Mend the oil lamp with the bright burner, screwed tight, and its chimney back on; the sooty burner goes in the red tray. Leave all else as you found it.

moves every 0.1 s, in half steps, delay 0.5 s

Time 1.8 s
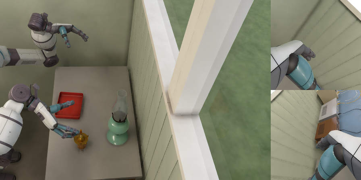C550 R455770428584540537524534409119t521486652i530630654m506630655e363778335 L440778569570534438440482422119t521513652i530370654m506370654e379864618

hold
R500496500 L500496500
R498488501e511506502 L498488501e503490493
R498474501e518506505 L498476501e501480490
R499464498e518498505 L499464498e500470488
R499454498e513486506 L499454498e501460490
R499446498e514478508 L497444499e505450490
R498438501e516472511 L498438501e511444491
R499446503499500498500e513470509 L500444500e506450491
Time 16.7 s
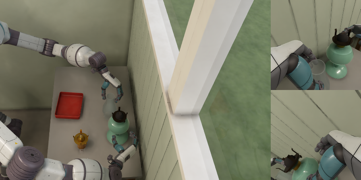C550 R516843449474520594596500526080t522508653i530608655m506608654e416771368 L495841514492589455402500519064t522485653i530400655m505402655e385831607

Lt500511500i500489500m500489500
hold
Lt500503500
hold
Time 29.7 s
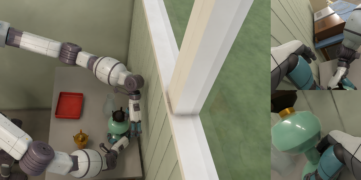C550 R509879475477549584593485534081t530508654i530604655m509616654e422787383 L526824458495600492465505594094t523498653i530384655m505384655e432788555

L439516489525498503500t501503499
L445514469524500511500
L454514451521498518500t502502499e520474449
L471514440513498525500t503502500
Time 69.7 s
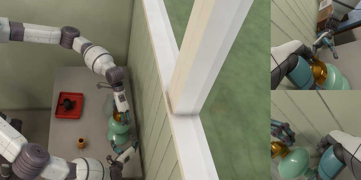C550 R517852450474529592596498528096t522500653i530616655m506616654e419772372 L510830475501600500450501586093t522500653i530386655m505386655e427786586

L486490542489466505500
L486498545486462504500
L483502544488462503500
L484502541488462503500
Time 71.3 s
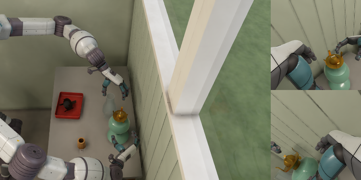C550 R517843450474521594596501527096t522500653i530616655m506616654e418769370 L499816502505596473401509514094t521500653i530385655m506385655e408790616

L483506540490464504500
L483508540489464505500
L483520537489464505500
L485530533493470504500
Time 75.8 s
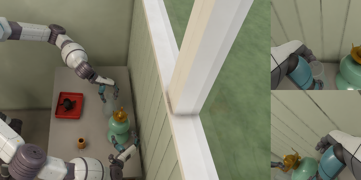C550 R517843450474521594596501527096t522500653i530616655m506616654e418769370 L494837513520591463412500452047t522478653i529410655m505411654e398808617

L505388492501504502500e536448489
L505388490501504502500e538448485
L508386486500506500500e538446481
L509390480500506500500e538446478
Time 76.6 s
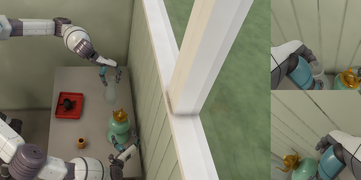C550 R517843450473521594596501527096t522500653i530616655m506616654e418769370 L495793510519591462411499454047t522478653i529410655m505411654e411788614

L535452421500528500500e538470440
L540480406500532500500e536484434
L542496402499532498500e532492432
L536522415499526498500e523508443
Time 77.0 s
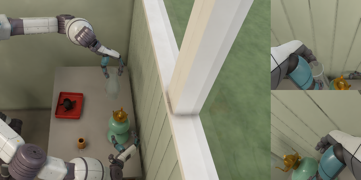C550 R517843450473521594596501527096t522500653i530616655m506616654e418769370 L498771503515591461407499462047t522478653i529410655m505411654e420777606

L527538435496520498500e512520459
L515544464497512499500
L507538488
L500522500t500485497i500510498
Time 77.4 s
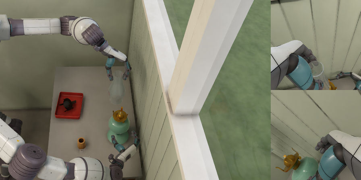C550 R517843450474521594596501527096t522500653i530616655m506616654e418769370 L506765485506591459402499483047t522478653i529410655m505411654e428772593

L498510501499500498500
hold
hold
L505512504
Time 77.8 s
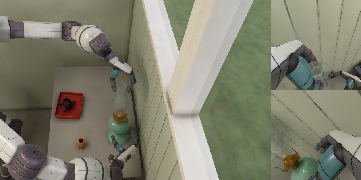C550 R517843450474521594596501527096t522500653i530616655m506616654e418769370 L509772476502591458400498493047t522478653i529410655m505411654e429775587

L511526510
L510536508
L505536504
L500536500
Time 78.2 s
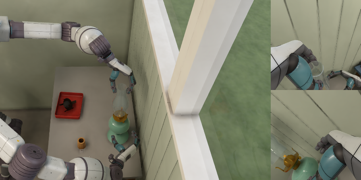C550 R517843450474521594596501527096t522500653i530616655m506616654e418769370 L509773476502590457400499493047t521478653i530410655m505411654e429776587

L498532501
L498524501
L500518500
hold
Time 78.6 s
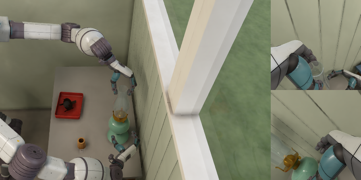C550 R517843450474521594596501527096t522500653i530616655m506616654e418769370 L511780477502590457400499493047t521478653i530410655m505411654e427780588

hold
hold
R501494494 L500504500t500492499i500505499m500503499
R504486488 Lt499500500i500501500m500501500
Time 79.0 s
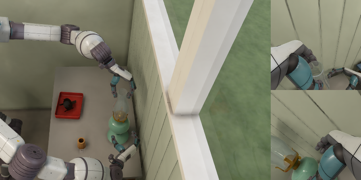C550 R517843450474521594596501527096t522500653i530616655m506616654e418769370 L511785477502590457400499493047t521478653i530410655m506411654e426783589

R507478481 L500502500t500501500i500499500m500499500
R508472476
R510462467 Lt500500499i500499500m500498500
R512454459 L500498500t500501500i500499500m500498500
R513452456 L500480500t500505500i500495500m500495500e504482502
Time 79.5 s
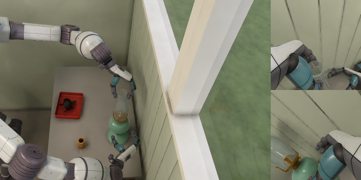C550 R517843449474521594596501527096t522500653i530616655m506616654e418768369 L511785477502590457400499493047t521478653i530410655m506411654e426783589

R511452458 L498456501t500508501i500489500m500490500
R512450459 L497424502t500509500i500488500m500488500
R512452459 L489408505t500510500i500489500m500488500
R512452459 L466410514t500510500i500490500m500489500
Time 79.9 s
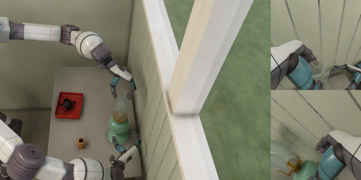C550 R519836444474521594596501527096t522500653i530616655m506616654e417764367 L511786477502590457400499493051t521480653i530409655m505409655e426784589

R512454459 L439434523t500509500i500491500m500491500e494468532
R510458463 L413460534t500505500
R509462470 L400474540
R506474480 L403488541
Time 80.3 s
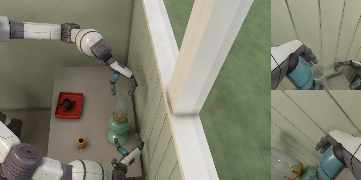C550 R522826435474521594596501527096t522500653i530616655m506616654e415759365 L510775477502590457400499493070t521488653i530397655m505398655e429776588

R505480485 L414490533
R504490491 L440494522e484498534
R503494493e501492502 L467498512
R502498496e502492503 L489500505
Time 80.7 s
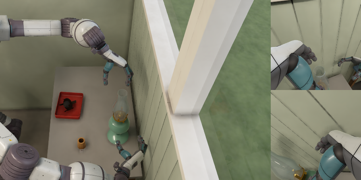C550 R524817427474521594596501527096t522500653i530616655m506616654e414755363 L497762482503590457400500492090t521498653i530387655m505388655e426773596

hold
hold
hold
hold
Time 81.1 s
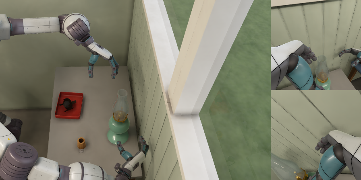C550 R525813424474521594596501527096t522500653i530616655m506616654e414754363 L481760489503590457400500492090t521498653i530387655m505387655e422773604

hold
hold
hold
hold
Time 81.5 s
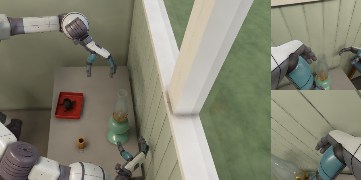C550 R525813423474521594596501527096t522500653i530616655m506616654e414753363 L481760489502590457400499493090t521498653i530387655m505387655e422773604

hold
hold
hold
hold
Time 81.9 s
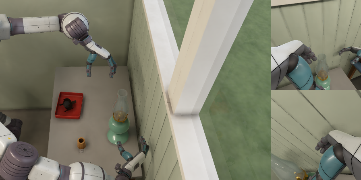C550 R525813424474521594596501527096t522500653i530616655m506616654e414753363 L481760489502590457400499493090t521498653i530387655m505387655e422773604

hold
hold
hold
hold
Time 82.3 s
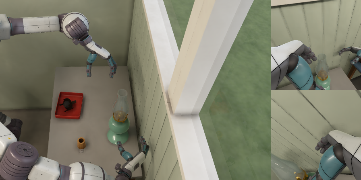C550 R525813424474521594596501527096t522500653i530616655m506616654e414753363 L481760489502590457400499493090t521498653i530387655m505387655e422773604

done
